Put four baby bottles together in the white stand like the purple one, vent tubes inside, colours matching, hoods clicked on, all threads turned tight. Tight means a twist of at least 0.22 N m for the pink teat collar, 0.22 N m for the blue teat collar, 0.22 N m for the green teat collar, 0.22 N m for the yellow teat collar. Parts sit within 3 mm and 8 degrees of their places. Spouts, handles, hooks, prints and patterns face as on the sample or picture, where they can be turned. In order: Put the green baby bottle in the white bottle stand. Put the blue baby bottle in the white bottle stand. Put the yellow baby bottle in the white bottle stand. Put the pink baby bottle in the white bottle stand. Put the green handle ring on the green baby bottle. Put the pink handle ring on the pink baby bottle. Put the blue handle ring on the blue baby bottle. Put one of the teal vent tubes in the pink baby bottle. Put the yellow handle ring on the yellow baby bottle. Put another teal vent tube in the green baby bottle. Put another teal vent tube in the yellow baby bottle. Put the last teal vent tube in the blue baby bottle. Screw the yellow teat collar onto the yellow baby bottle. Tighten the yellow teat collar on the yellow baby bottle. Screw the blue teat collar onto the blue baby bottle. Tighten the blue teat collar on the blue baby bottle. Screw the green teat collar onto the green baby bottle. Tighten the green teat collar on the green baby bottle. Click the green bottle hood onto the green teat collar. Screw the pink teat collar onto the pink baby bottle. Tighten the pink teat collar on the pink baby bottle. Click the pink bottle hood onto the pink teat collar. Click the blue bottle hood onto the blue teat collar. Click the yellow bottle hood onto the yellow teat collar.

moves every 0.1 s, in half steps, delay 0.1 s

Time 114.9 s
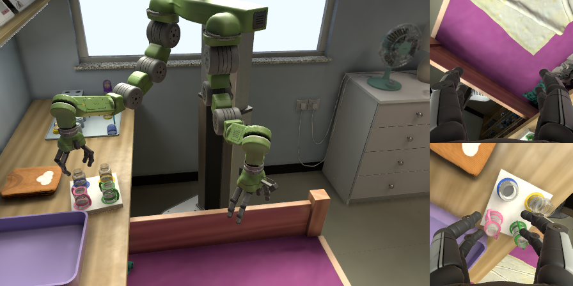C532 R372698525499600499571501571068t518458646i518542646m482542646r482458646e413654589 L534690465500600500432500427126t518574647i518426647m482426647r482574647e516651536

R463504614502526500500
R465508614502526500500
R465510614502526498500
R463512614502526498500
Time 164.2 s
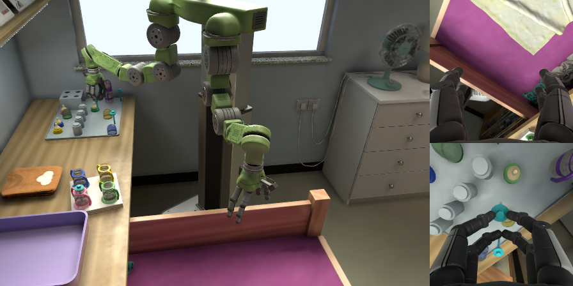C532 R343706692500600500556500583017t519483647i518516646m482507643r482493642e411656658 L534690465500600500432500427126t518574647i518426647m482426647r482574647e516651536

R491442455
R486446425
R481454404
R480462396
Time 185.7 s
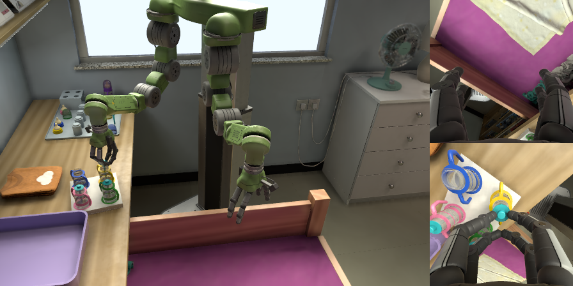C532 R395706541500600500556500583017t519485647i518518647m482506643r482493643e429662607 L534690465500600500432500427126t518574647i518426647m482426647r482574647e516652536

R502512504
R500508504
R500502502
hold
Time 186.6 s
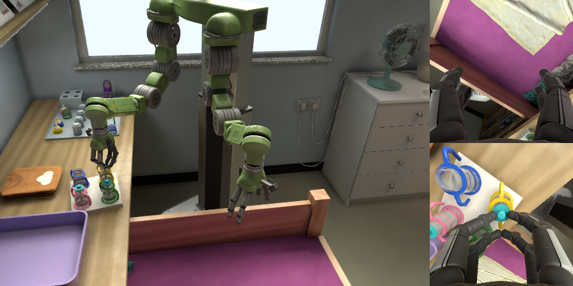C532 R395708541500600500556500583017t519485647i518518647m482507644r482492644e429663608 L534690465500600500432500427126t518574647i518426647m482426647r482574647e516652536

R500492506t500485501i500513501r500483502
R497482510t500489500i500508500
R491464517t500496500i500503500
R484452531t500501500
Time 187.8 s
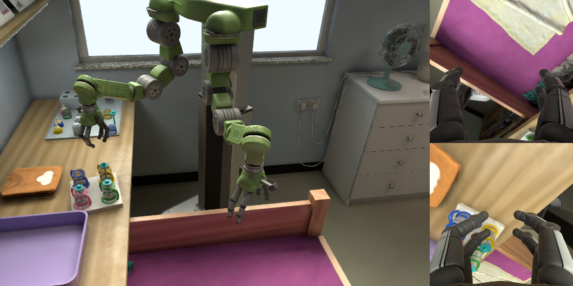C532 R376699572500600500560500580043t519471647i518529647m482529647r482471647e429658624 L534690465500600500432500427126t518574647i518426647m482426647r482574647e516652536

R442508602502504500500
R442508602502506502500
R446506602502506502500
R450506604502506500500
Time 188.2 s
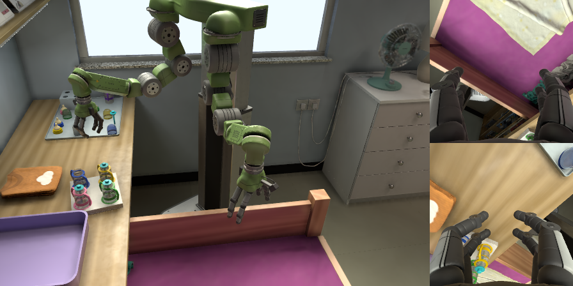C532 R363701593500600499563500577043t519471647i518529647m482529647r482471647e428658630 L534690465500600500432500427126t518574647i518426647m482426647r482574647e516651536

R454508607502506500500
R460508607502506502500
R468506610502504502500
R473506612502504500500
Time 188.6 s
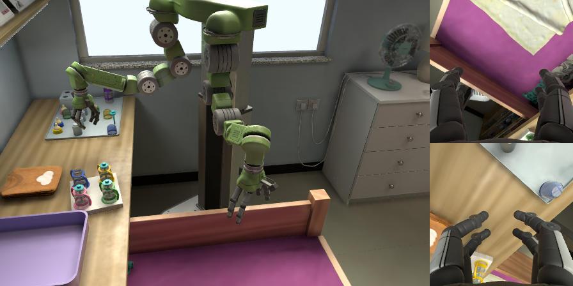C532 R354702613500600499566500575043t519471647i518529647m482529647r482471647e425658635 L534690465500600500432500427126t518574647i518426647m482426647r482574647e516651536

R481506613502506500500
R489506614500506500500
R495506616500506500500
R497506616502506502500
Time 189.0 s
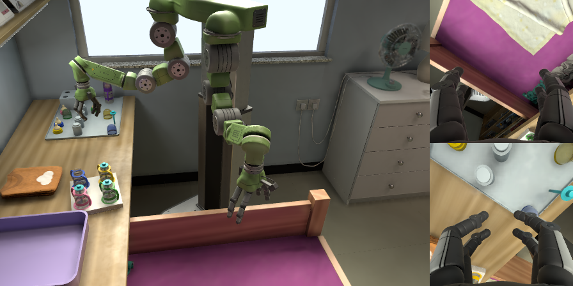C532 R348704639500600499570500572043t519471647i518529647m482529647r482471647e423658640 L534690465500600500432500427126t518574647i518426647m482426647r482574647e516651536

R501508614502506500500
R503506615502506500500
R504506611
R504508605502504500500
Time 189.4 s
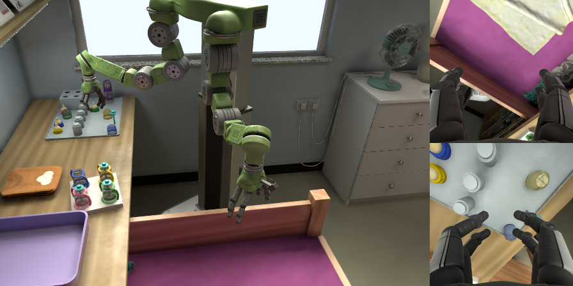C532 R348705661500600499572500569043t519471647i518529647m482529647r482471647e421657647 L534690465500600500432500427126t518574647i518426647m482426647r482574647e516651536

R503512587502504500500
R503514566502504500500
R503514542
R502512524
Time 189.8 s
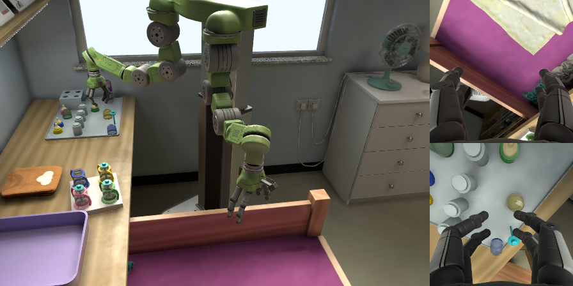C532 R348708683501600499575500567043t519471647i518529647m482529647r482471647e418657653 L534690465500600500432500427126t518574647i518426647m482426647r482574647e516651536

R501506510
hold
R502500500
hold
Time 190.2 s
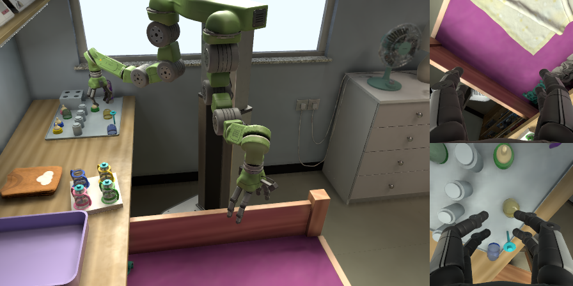C532 R348710686500600500575500566043t519471647i518529647m482529647r482471647e417657654 L534690465500600500432500427126t518574647i518426647m482426647r482574647e516652536

hold
hold
R502498500
hold
R502500500
R502500500
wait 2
B497502502
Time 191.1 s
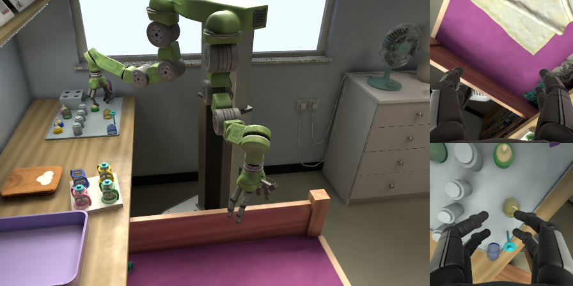C532 R348710685500600500575500566043t519471647i518529647m482529647r482471647e418657654 L534690465500600500432500427126t518574647i518426647m482426647r482574647e516652536

B487508510
B474517519
B462524527
B455529532
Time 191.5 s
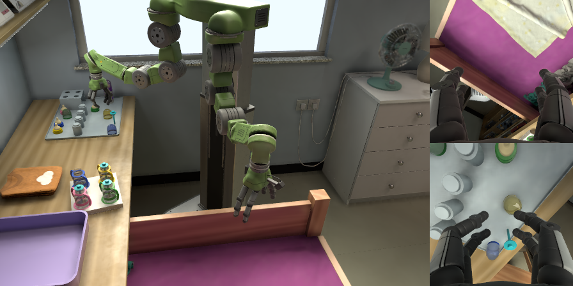C532 R351711682501600500573499569043t519471647i518529647m482529647r482471647e423657652 L542689467501600500434500425126t518574647i518426647m482426647r482574647e524652537

B455529533
B460525529
B471518521
B485510511
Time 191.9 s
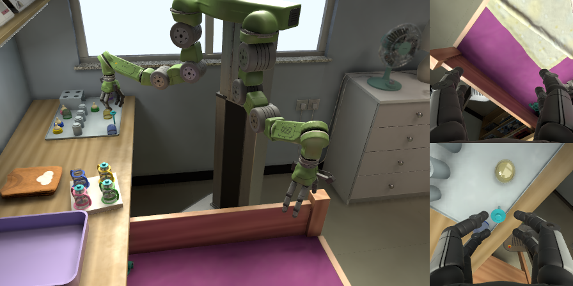C532 R371709672499600500566500575043t519471647i518529647m482529647r482471647e441657649 L582690475499600500441499419126t518574647i518426647m482426647r482574647e553651544

hold
hold
hold
hold
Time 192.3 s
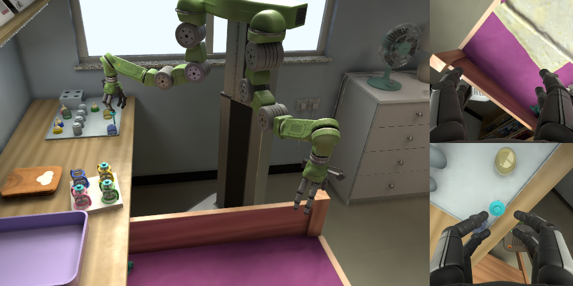C532 R372710670500600500565500576043t519471647i518529647m482529647r482471647e445657648 L586689478500600500442500418126t518574647i518426647m482426647r482574647e559652545

hold
hold
hold
hold
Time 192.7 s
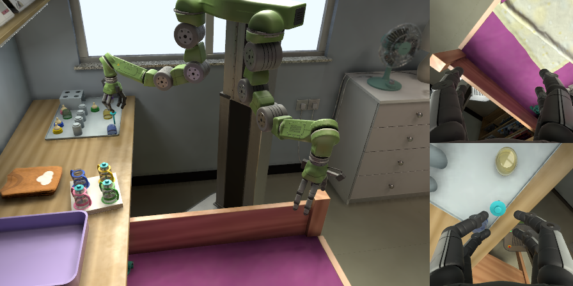C532 R373710670500600500565500576043t519471647i518529647m482529647r482471647e445657648 L587690478500600500443500418126t518574647i518426647m482426647r482574647e559651545

hold
hold
R498502500500498500500e496512500
R496504498500496500500e494512500
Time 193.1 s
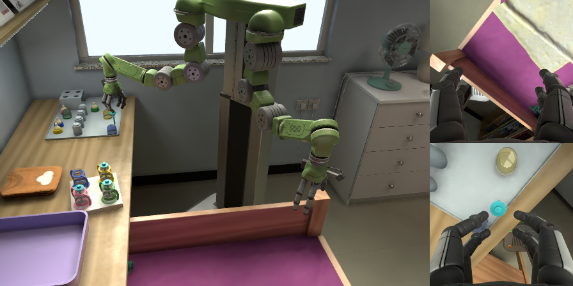C532 R372710670500600500565500576043t519471647i518529647m482529647r482471647e445657648 L587690477500600500442500418126t518574647i518426647m482426647r482574647e559652545

R496508496500496500500e494508500
R494506498500496500500e496502500
Re498502500
R498500500
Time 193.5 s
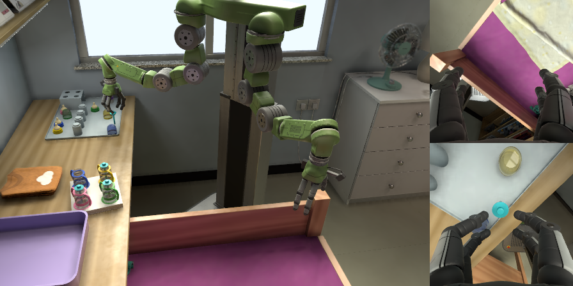C532 R371712669501600500563499578043t519471647i518529647m482529647r482471647e444659648 L587690477500600500442500418126t518574647i518426647m482426647r482574647e559652545

R502500500
hold
hold
hold
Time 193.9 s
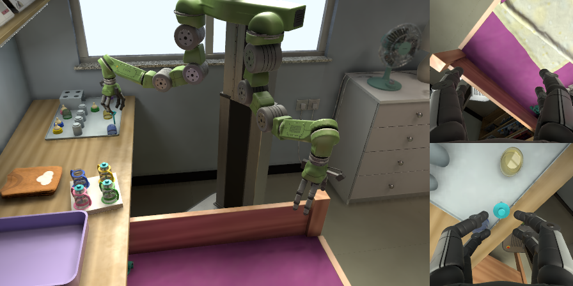C532 R371712669501600500562499578043t519471647i518529647m482529647r482471647e444659648 L587690477500600500442500418126t518574647i518426647m482426647r482574647e559652545

hold
R502500502
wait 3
R502512500t500506500i500495500m500494500r500506500
R504524500t500512500i500489500m500489500r500511500
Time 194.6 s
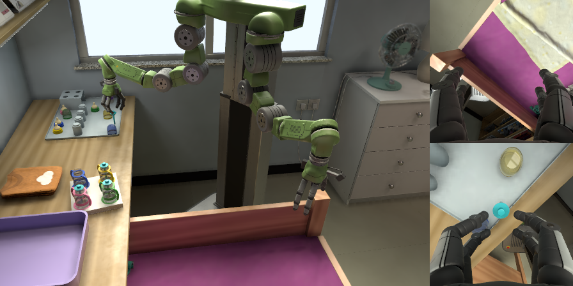C532 R371712669500600500562499578043t519471647i518529647m482529647r482471647e444659648 L587690477500600500442500418126t518574647i518426647m482426647r482574647e559652545

R504522500t500512500i500488500m500488500r500512500
R502510500t500513500i500488500m500488500r500512500
R502504500t500506500i500493500m500495500r500506500
Rt500505500i500495500m500495500r500506500
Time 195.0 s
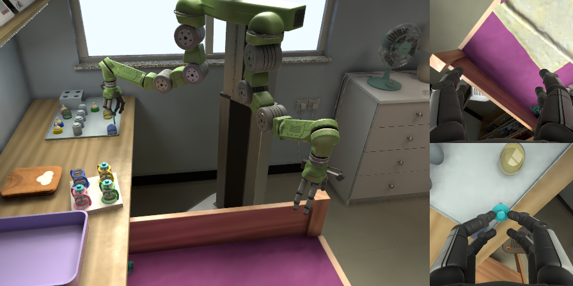C532 R371716669500600500562499578018t519484647i518518647m482516647r482484647e444661648 L587690477500600500442500418126t518574647i518426647m482426647r482574647e559652545

Rt500503498i500495498m500497498r500503498
Rt500507497i500490496m500492497r500507497
Rt500510496i500485494m500489495r500511495
Rt500511496m500490496
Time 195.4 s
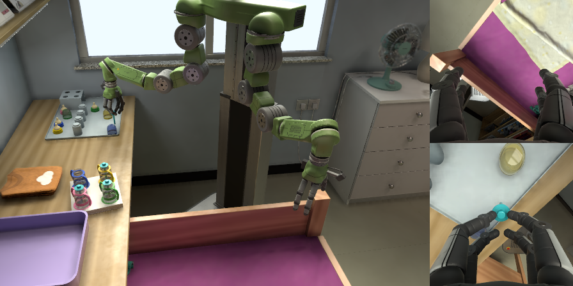C532 R371716669500600500562499578017t519485647i518518647m482510645r482490645e445661648 L587690477500600500442500418126t518574647i518426647m482426647r482574647e559652545

Ri500485494
Rt500510496m500496498
R500496502
R500488502
R500476502
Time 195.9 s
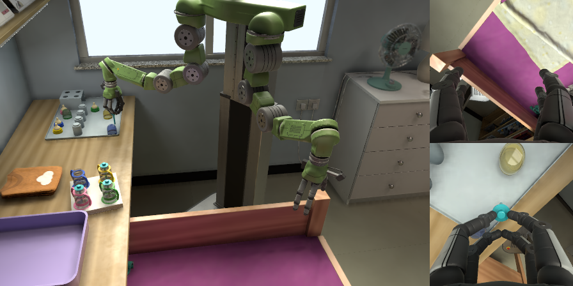C532 R371715669500600500562499578017t519485647i518518647m482506643r482494643e444661648 L587690477500600500442500418126t518574647i518426647m482426647r482574647e559652545

R502470500
R502470500
R502474502
hold
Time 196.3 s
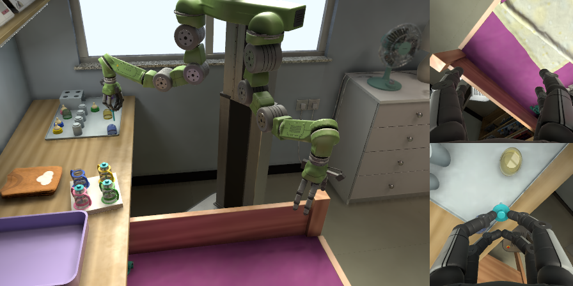C532 R371710669500600500562500578017t519485647i518518647m482506643r482494643e444659648 L587690477500600500442500418126t518574647i518426647m482426647r482574647e559652545

R500494502
hold
hold
R502492500
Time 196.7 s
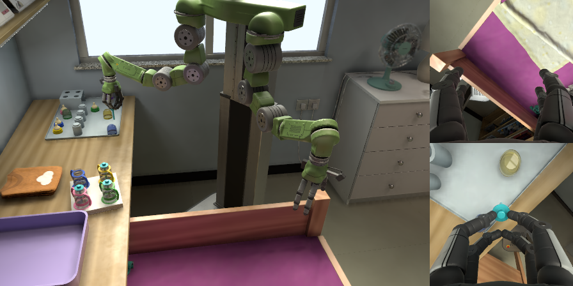C532 R371708669500600500562499578017t519485647i518518647m482506643r482494643e444658648 L587690477500600500442500418126t518574647i518426647m482426647r482574647e559652545

R502480498
R500462494
R497450486
R487452457
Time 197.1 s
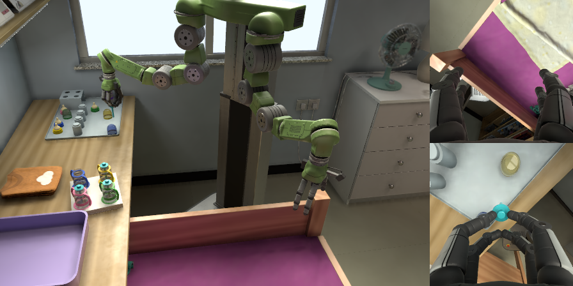C532 R371703668500600500562500578017t519485647i518518647m482506643r482494643e444656648 L587690477500600500442500418126t518574647i518426647m482426647r482574647e559652545

R480462426
R477472402
R480482392
R482486388
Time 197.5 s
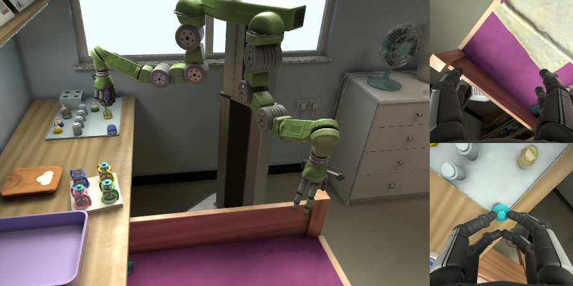C532 R367696651500600501562499578017t519485647i518518647m482506643r482494643e441652644 L587690477500600500442500418126t518574647i518426647m482426647r482574647e559652545

R488486389
R494488389
R500486390
R504486390
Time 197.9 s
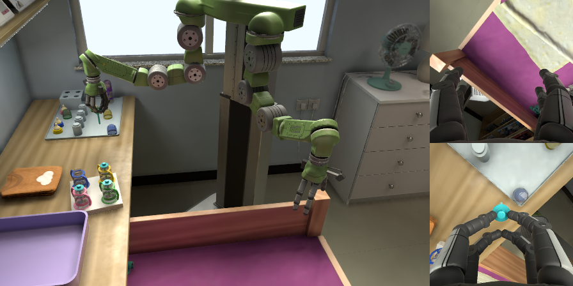C532 R365693630501600501562499578017t519485647i518518647m482506643r482494643e438651636 L587690477500600500442500418126t518574647i518426647m482426647r482574647e559652545

R505486388
R507488388
R507486388
R509486388
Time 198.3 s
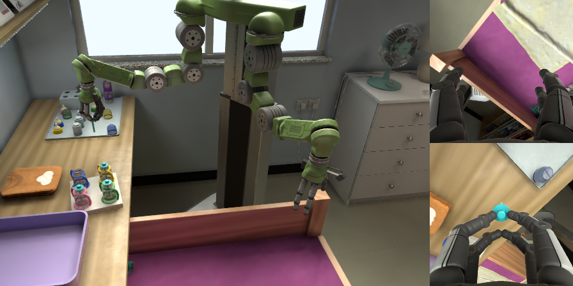C532 R366690602501600501562499578017t519485647i518518647m482506643r482494643e436650627 L587690477500600500442500418126t518574647i518426647m482426647r482574647e559652545

R508484390
R508486390
R508486390
R509486388
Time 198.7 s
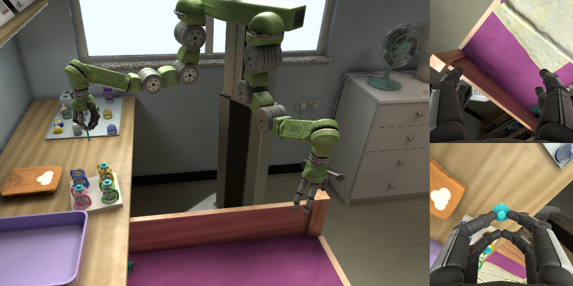C532 R368688578501600501562499578017t519485647i518518647m482506643r482494643e432647616 L587690477500600500442500418126t518574647i518426647m482426647r482574647e559652545

R509486388
R509486388
R508486390
R508486394
